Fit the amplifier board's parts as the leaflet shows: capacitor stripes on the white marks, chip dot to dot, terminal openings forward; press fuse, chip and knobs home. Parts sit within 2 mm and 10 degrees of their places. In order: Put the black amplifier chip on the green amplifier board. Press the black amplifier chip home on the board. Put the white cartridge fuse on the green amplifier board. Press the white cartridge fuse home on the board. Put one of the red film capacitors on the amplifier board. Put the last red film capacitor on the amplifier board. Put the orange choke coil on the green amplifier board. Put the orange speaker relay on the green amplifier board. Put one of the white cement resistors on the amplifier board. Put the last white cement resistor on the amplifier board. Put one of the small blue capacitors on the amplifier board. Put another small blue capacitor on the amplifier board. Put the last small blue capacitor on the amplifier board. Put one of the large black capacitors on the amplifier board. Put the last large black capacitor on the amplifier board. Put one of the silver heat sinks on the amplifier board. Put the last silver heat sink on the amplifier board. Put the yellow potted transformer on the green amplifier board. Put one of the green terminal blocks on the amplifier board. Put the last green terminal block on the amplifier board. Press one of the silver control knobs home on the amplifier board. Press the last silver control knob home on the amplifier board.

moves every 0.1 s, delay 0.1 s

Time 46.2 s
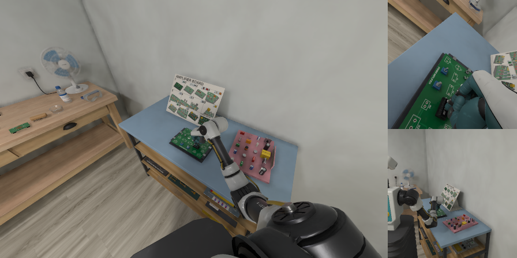C543 R507647374499600501419499559000t521544580i518546624m506544574r490540566l478539560e551625291 E474541

hold
hold
R502508497
R502502497
R501496497i499504501
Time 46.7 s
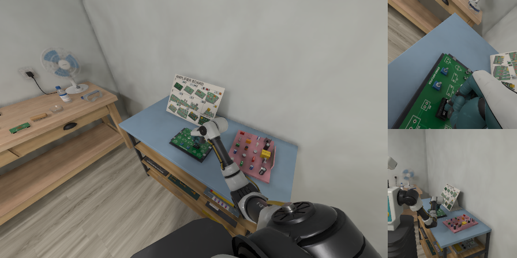C543 R507647375499600502419498559000t521544580i518545624m506544574r490540566l478539560e551626291 E474541

R501489498i499504501
R500484499i499504501
R499483498i500502501
R499489498
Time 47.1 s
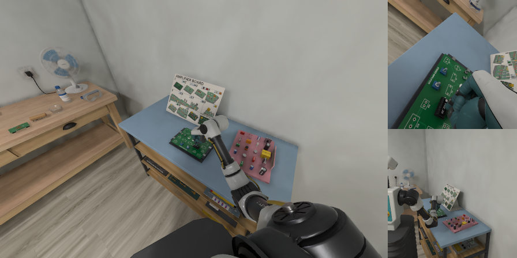C543 R508644373500600500419500559000t521544580i517547624m506544574r490540566l478539560e552625291 E474541

Ri500501500
hold
hold
Rt500500502i500503501
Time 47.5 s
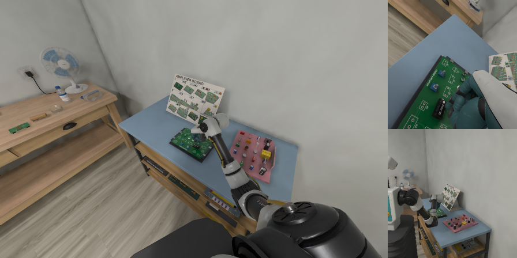C543 R508641373500600500419500559000t521544580i517548624m506544574r490540566l478539560e552624292 E474541

Rt499498518i498517504
Rt496481538i497537504
Rt495458540i498545500
Rt496448523i500539495l501500500
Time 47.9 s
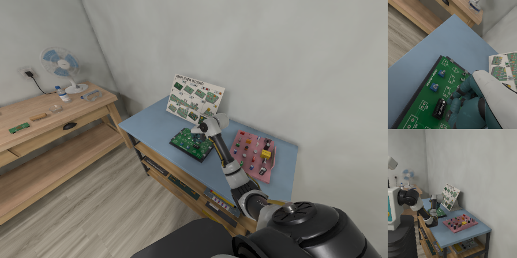C543 R508641373500600500419500559000t520541600i515566628m506544574r490540566l478539560e552624292 E474541

Rt498463506
Rt499482499
Rt499493498
hold
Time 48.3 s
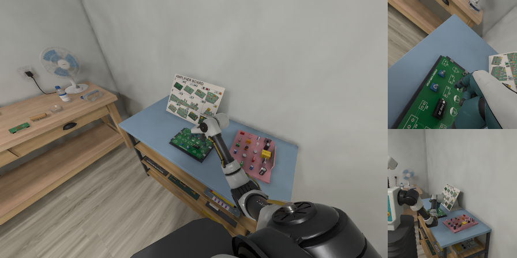C543 R508642373500600500419500559067t516491624i515601625m506544574r490540566l478539560e552624292 E474541

R499494499t500512501i500492500
R500485499t500516502i500489500
R504475500500499500500
R513467502i500490499
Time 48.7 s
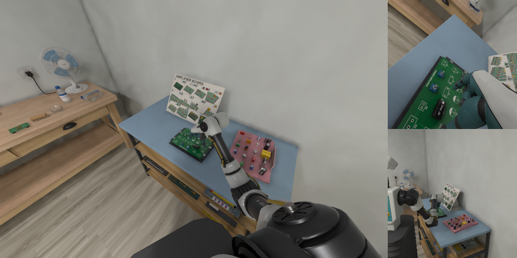C543 R507640373500600500419500559056t515497624i515593626m506544574r490540566l478539560e552624293 E474541

R524465505500498500500t500502500i500488500
R537469508500498500500i500487500
R548477511500497500500t500501498i500488500
R556485513t500508499i500488500
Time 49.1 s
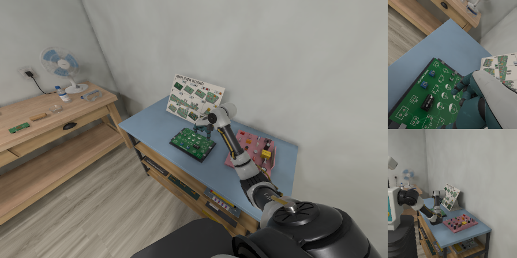C543 R516628375500600500418500557042t515505625i515579625m506544574r490540566l478539560e563617298 E474541

R560491514500497501500t500511500i500489500
R563494514500497501500t500511500i500490500
R565496515500497500500t500511500i500495500
R566497515500497500500t500511500i500497500
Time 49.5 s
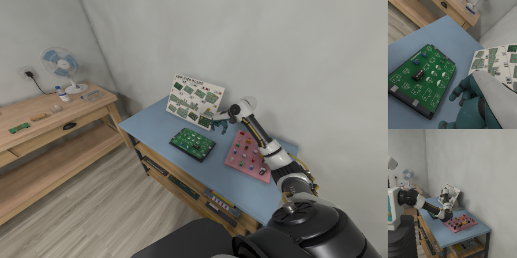C543 R539624381500600500415500553025t515515625i515565625m506543574r490540566l478539560e587601299 E474541

R566499515500497500500t500511500
R567498516500497500500t500505500
R559505514500497500500t500503499i500494499m500500499r500500499l500501499
R542520509t500503500i500499500m500500501l500501500
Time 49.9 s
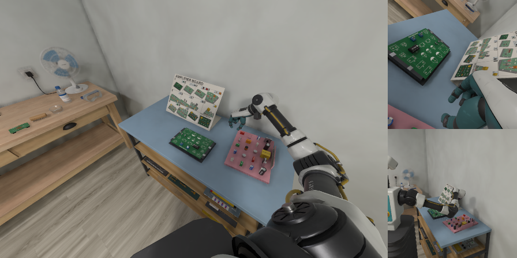C543 R565624388500600500413500550012t515527625i516563625m506543574r490540566l478539560e597588300 E474541

R523536504500498500500t500506499i500495499m500500499l501500499
R510541501t500501500i500503500m500500501l501500501
R503537499501499499500t500502500i500499500l501500500
R500530498i500503501r500500501
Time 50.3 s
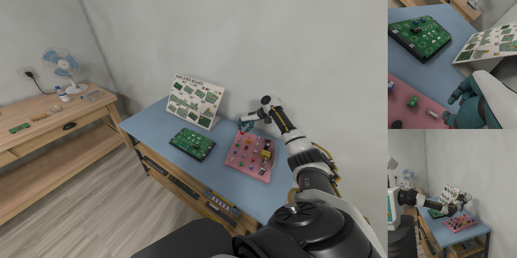C543 R577635391499600500412499548005t515531624i516559625m506543574r490540566l479539559e593590302 E474541

R499521498
hold
R499501499
hold
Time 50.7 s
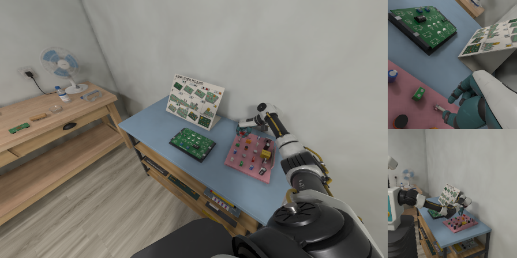C543 R577645391499600500412499547006t515531624i516561626m506543575r490540566l479539559e590594303 E474541

R499498498
hold
R499502498
R499507498
R499511498
R499510498
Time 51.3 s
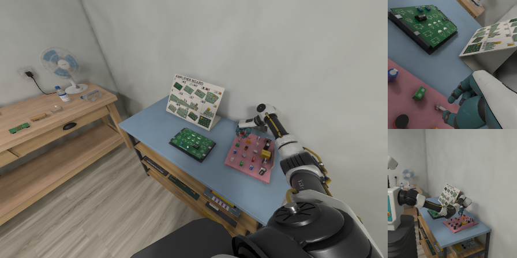C543 R577647391500600500412500547006t515531624i516561626m506543575r490540566l479539559e589594303 E474541

R499510498
R499509498
R499505499
Ri499501500
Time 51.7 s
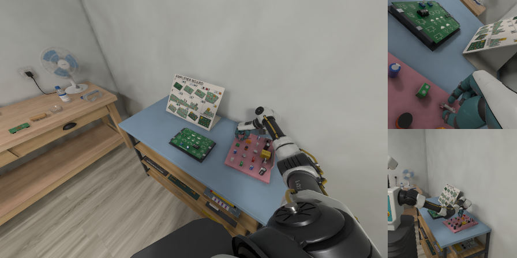C543 R577651391500600500412499547006t515531624i516561626m506543575r490540566l479539559e588596303 E474541

hold
Ri499502500
hold
Rt500504500i500496500
hold
Rt500505500
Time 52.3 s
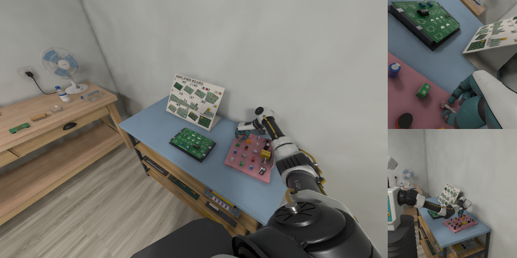C543 R577651391499600500412499547005t515532624i515560626m506544575r490540566l479539559e587596304 E474541

Rt500504500i501494500
R501502498t500499500
Ri501493500
Rt500503499i501495498m500500499r500500499
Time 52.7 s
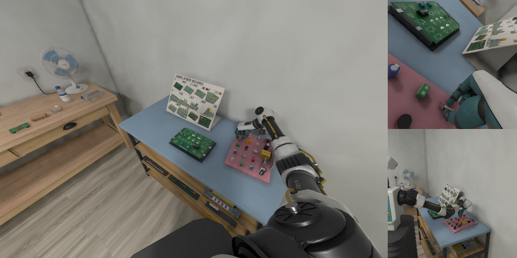C543 R577651391499600501412499547002t515534625i516558627m506544575r490540566l479539559e587596304 E474541

R501502498499501499500
Rm500500498l500500499
Ri500496499r500500499
Rt500503500
